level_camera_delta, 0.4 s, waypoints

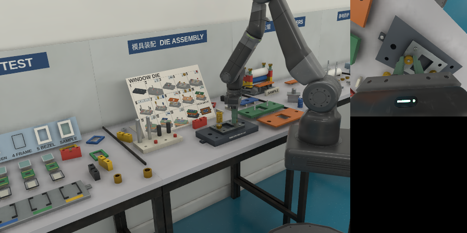R 241 540 1338, 0 100 0, -33 0 -94, 23. Base. Camera 600, -2 35 94, 100 7 0

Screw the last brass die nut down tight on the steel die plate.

R500500500500500500511 B500500500
